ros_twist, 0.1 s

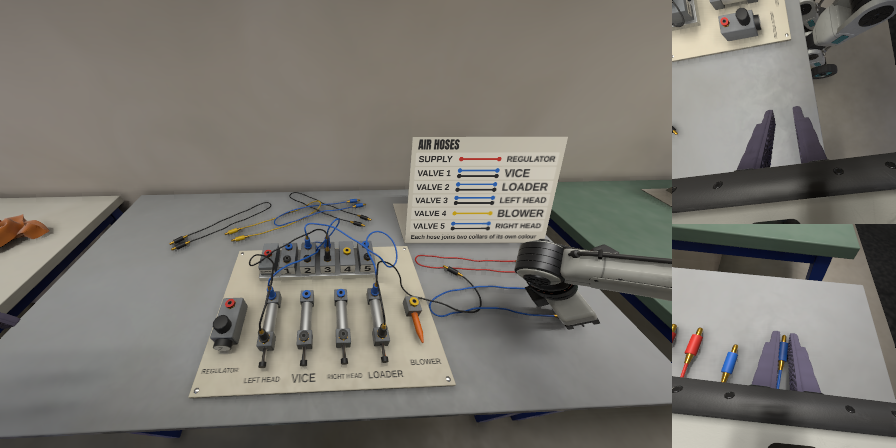R 368 -537 17, -5 -71 -70, -100 7 0, 13. L 273 464 198, -2 -34 -94, -100 0 2, 27. Base. Head -1 44. Camera 152 0 513, 72 -1 -69, -1 -100 0

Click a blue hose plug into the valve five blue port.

right_twist: {linear: {x: 0.000, y: 0.000, z: 0.000}, angular: {x: 0.00, y: 0.00, z: 0.00}}
right_gripper: {position: 0.027}
left_twist: {linear: {x: 0.000, y: 0.000, z: 0.000}, angular: {x: 0.00, y: 0.00, z: 0.00}}
left_gripper: {position: 0.027}
cmd_vel: {linear: {x: 0.000, y: 0.000}, angular: {z: 0.00}}
head: {pan: 0.00, tilt: 0.00}
